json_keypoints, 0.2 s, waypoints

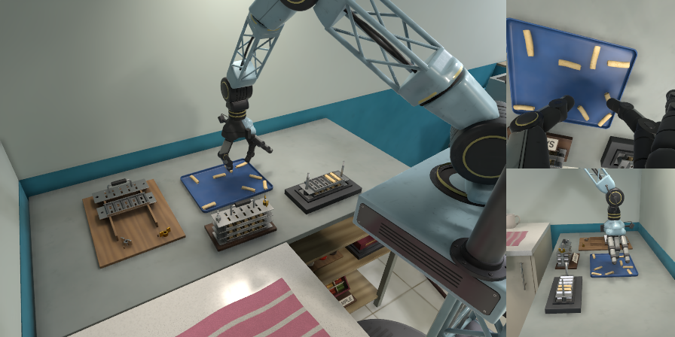R 734 165 907, -1 -1 -100, 7 -100 1, 57, tips 0 -41 176, 30 125 157, 0 39 178, -30 124 157. Base. Camera -162 745 1590, 67 -49 -56, -58 -82 1
{"arm": {"points": [735.9, 165.6, 1026.7, 731.6, 203.1, 906.4, 737.0, 126.0, 907.0], "thumb": [0.0, -41.3, 176.0], "index": [30.3, 124.7, 156.7], "middle": [0.0, 39.4, 178.2], "ring": [-30.3, 124.5, 157.3]}, "base": [0.0, 0.0, 0.000]}

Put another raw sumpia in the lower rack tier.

{"arm": {"points": [762.4, 193.6, 1014.3, 766.1, 231.5, 894.0, 759.2, 153.4, 894.7], "thumb": [0.0, -41.8, 176.1], "index": [30.3, 124.8, 156.6], "middle": [0.0, 39.7, 178.2], "ring": [-30.3, 124.4, 157.4]}}
